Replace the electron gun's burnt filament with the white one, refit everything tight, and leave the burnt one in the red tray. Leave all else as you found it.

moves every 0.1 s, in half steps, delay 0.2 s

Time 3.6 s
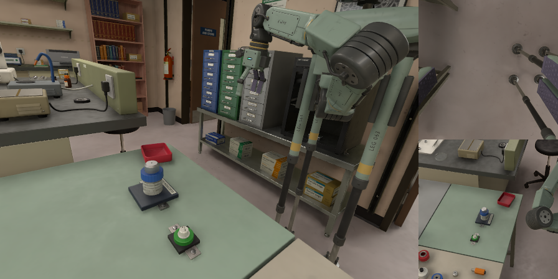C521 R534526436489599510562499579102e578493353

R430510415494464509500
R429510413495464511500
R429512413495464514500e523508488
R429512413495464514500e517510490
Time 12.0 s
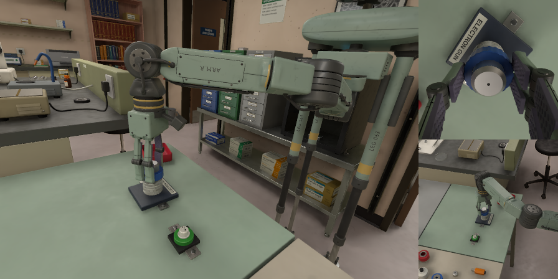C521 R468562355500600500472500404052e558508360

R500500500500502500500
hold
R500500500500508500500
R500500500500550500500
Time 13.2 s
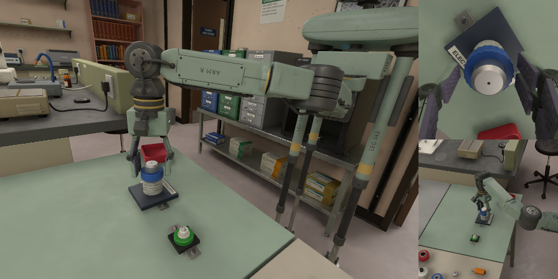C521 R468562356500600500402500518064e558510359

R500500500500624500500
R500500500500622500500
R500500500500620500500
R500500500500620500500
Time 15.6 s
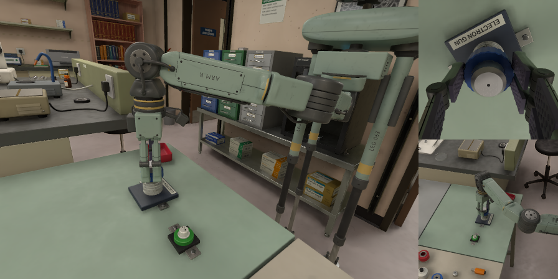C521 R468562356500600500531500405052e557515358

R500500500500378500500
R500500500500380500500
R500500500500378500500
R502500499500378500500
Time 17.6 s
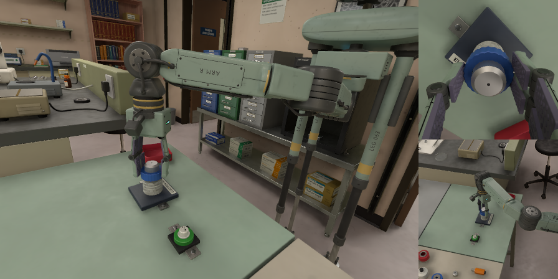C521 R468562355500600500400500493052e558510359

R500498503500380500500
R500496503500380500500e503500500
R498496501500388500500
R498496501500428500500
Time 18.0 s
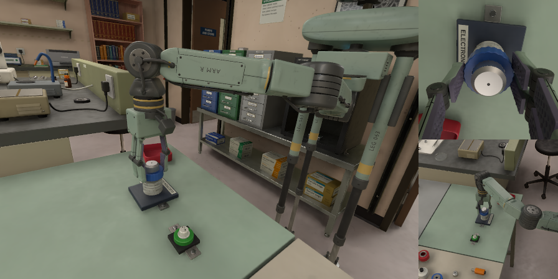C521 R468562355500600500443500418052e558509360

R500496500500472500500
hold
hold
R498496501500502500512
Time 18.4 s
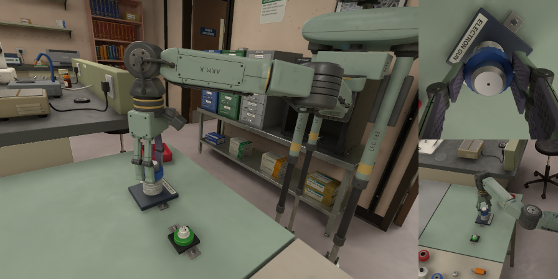C521 R468562355500600500472500404052e558509360

hold
hold
R502500499500510500500
R502502499500550500500
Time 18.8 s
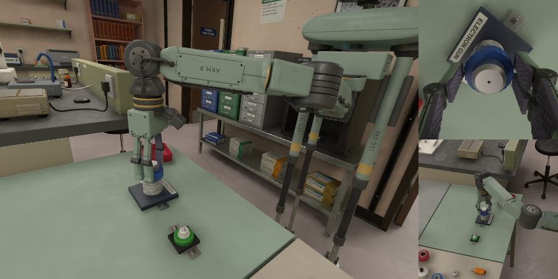C521 R468561356500600500471500404064e557509360

R500502500500594500500
R500502500500618500500
R500502500500620500500
R500500500500622500500
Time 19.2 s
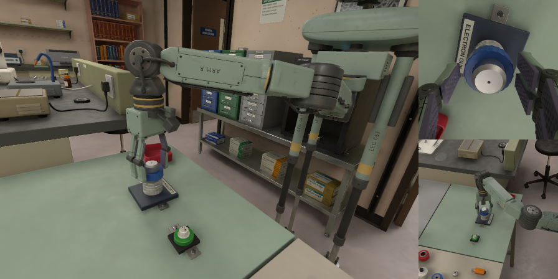C521 R468561355500600500424500435064e558510359

R500500500500622500500
R500500500500622500500
R500502500500622500500
R500500500500620500500
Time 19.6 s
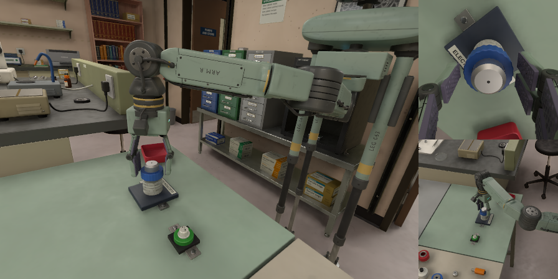C521 R468561356500600500400500508064e557511359

R500500500500620500500
R500500500500622500500
R500502500500622500500
R500502500500622500500
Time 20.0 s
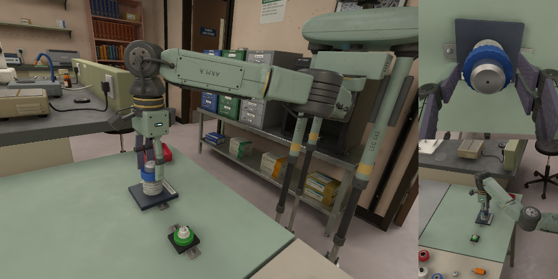C521 R468561355500600500453500588064e557512359

R500500500500620500500
R500500500500622500500
R500500500500622500500
R500500500500620500500
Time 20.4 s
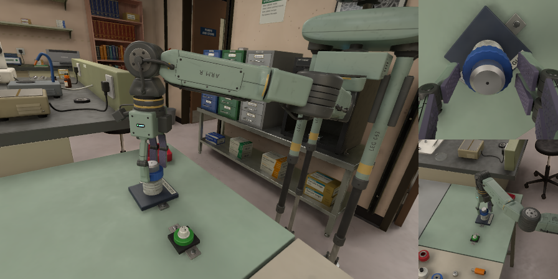C521 R468562356500600500540500591064e557513359

R500500500500622500500
R500500500500620500500
R500500500500622500500
R500502500500620500500
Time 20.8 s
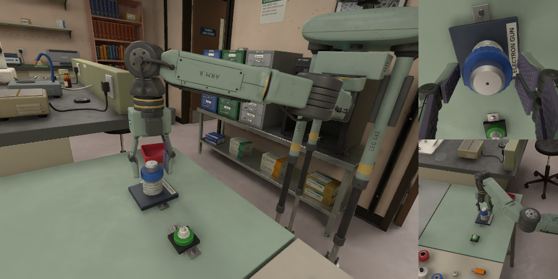C521 R468562356500600500597500526064e557514359

R500502500500620500500
R500500500500620500500
R500500500500622500500
R500502500500622500500
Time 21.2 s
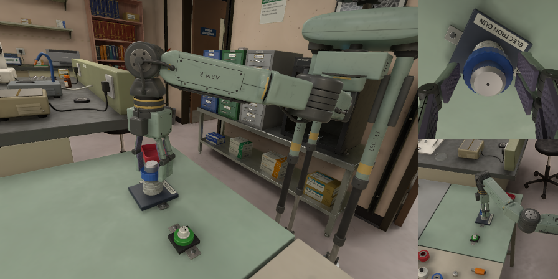C521 R468562356500600500587500451064e557515358

R500502500500614500460
R500500500500574500460
R500498500500528500460
R500500500500506500460
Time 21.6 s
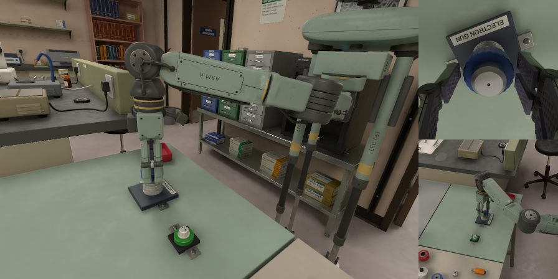C521 R468562355500600500519500402058e557515358

R500500500500492500460
R500500500500450500490
R500500500500404500490
R500500500500384500490
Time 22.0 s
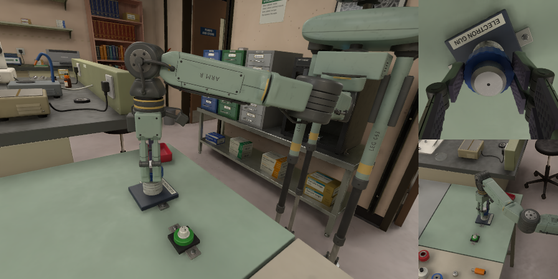C521 R468562355500600500531500405052e557515358

R500500500500380500500
R500500500500378500500e500500500
R500500500500378500500
R500500500500378500500
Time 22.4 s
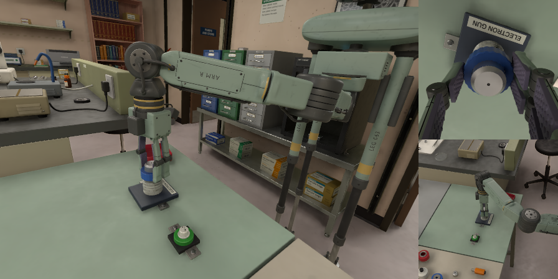C521 R468562355500600500593500462052e557515358

R502500499500378500500
R502500499500376500500
R503500500500376500500
R501500502500378500500
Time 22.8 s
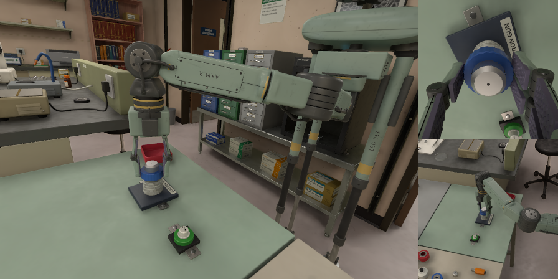C521 R468562355500600500587500549052e557514359

R501500502500378500500
R503500500500378500500
R503500500500378500500e503504498
R503500500500378500500
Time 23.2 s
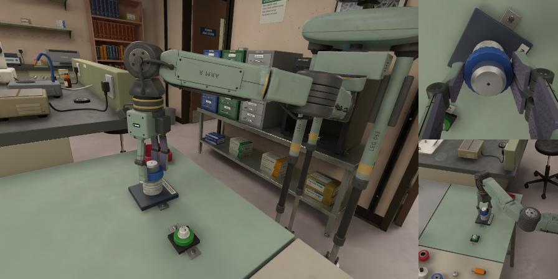C521 R468562355500600500516500599052e557512359

R501500502500380500500
R501500502500378500500
R501500502500376500500
R501498502500380500500
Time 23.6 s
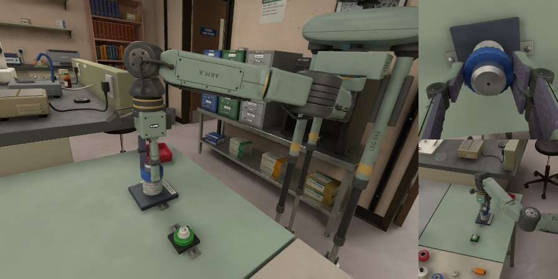C521 R468562355500600500432500574052e557512359

R501498502500380500500
R501498502500378500500
R501498502500376500500
R501496502500380500500
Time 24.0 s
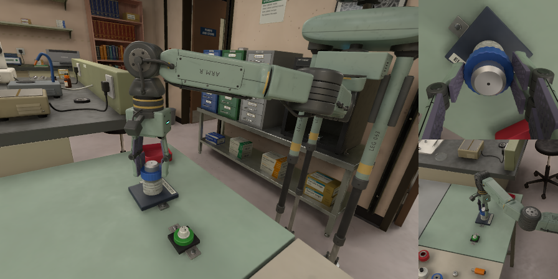C521 R468562355500600500400500493052e557511359

R501496502500378500500
R500496500500378500500
R500498500500386500500
R500498500500430500500
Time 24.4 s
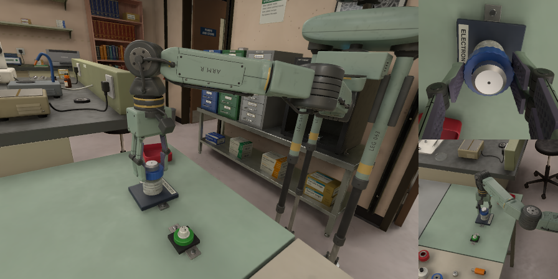C521 R468561355500600500443500418052e558509359

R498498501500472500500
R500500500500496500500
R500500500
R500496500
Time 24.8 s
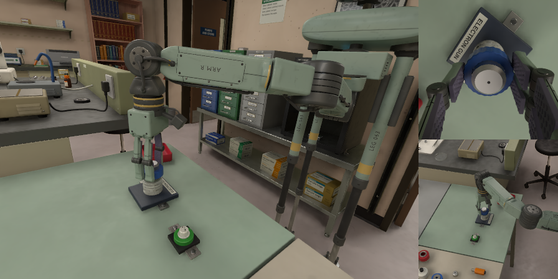C521 R468561356500600500472500404052e558508360

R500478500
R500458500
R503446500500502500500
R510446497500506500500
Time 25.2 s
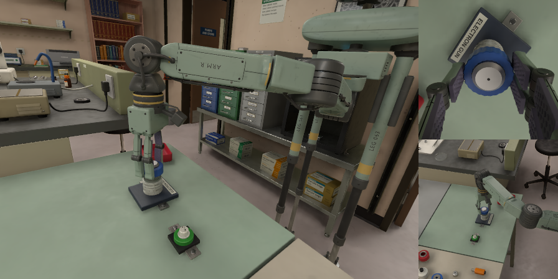C521 R468557355500600500472500404052e558506360

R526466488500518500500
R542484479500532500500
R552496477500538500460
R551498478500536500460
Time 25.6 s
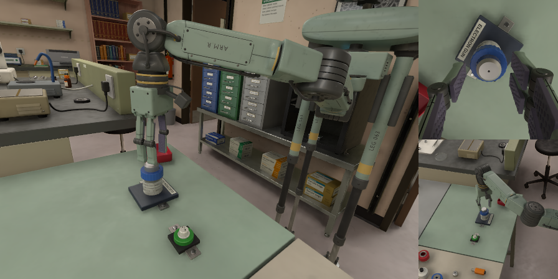C521 R473549353500600500460500409044e562502358

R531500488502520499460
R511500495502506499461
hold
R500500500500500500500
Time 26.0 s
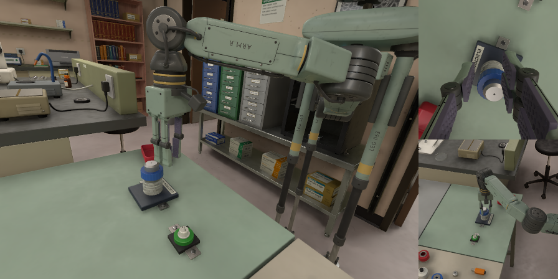C521 R480549350500600500445500416023e569502354

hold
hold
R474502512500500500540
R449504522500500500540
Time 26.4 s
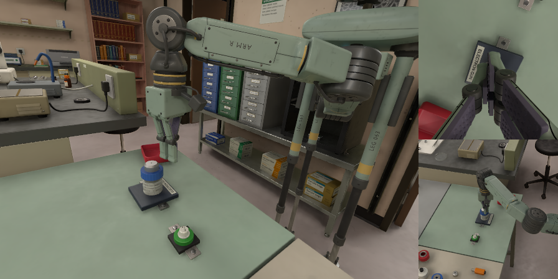C521 R480549350499600500445500416000e570502354

R440506527499500498540
R449506522499500498540
R471502514500500500540
R488504504498500501540
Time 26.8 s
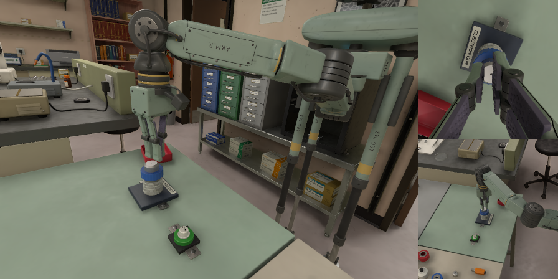C521 R469550355501600500445501416017e558503361

R499524498498500501540
R500548500500500500533
R500558500
R500552500
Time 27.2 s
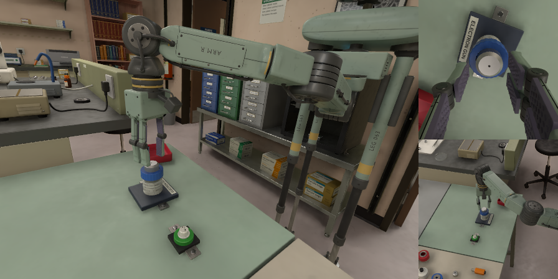C521 R468555356500600500445500417053e557506361

R500530500
R500510500
R500500500
R500500500501500502460
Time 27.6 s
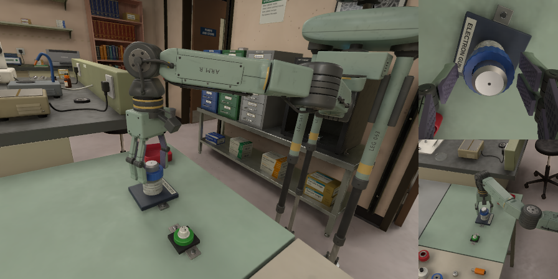C521 R468562356501600500445500416068e557509360

R500500500501500502460
R500500500500500500460
R500500500500500500460
R500500500500500500460
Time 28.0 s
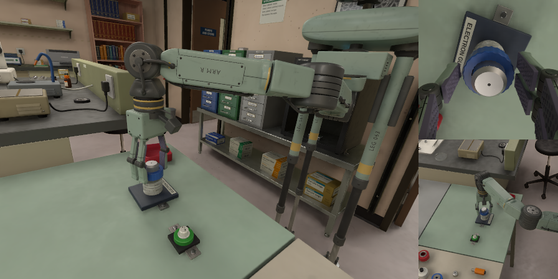C521 R468562355500600500445500416055e558509359

R500500500500500500490
R500500500500500500490
R500500500500500500490
hold
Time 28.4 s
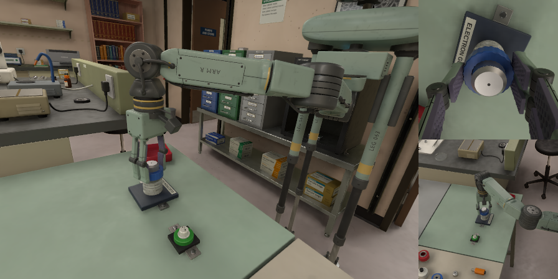C521 R468562355500600500445500416052e558509359

R500496500
R500494500
R500492500
hold
R500490500
hold
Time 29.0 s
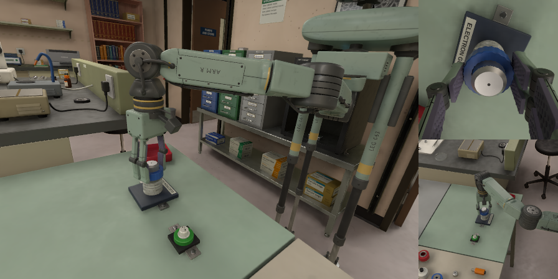C521 R468562355500600500445500416052e558509359

hold
R500500500
hold
hold
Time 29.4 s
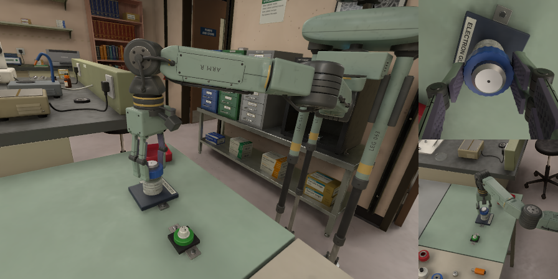C521 R468561355500600500445500416052e558508360

R500480500
R500458500
R504444499500502500500
R514448495500508500500
R532466486500520500500
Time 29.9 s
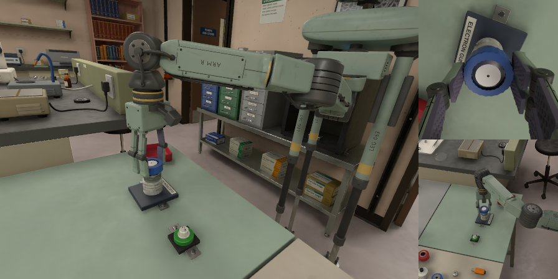C521 R468555355500600500445500416052e557505361

R551486478500530500500
R560496473500536500500
R558500475500536500500
R557502476500536497500
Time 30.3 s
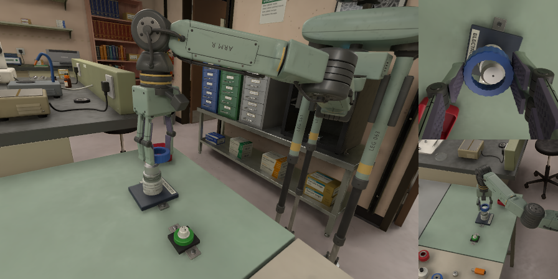C521 R476549352499600500432499427052e567502355

R558504475500536497500
R552508477502536499500
R545514480500538500500
R534526485500538500500
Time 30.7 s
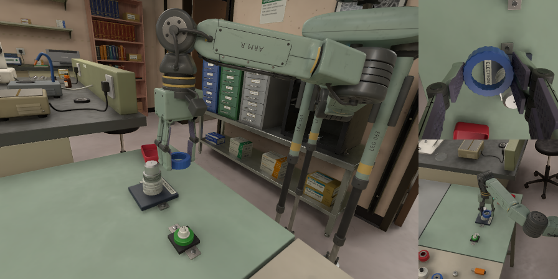C521 R488550347500600500415500448052e579503349

R528534487500536500500
R520544490502536499500
R511550495499536498500
R504558499499536498500
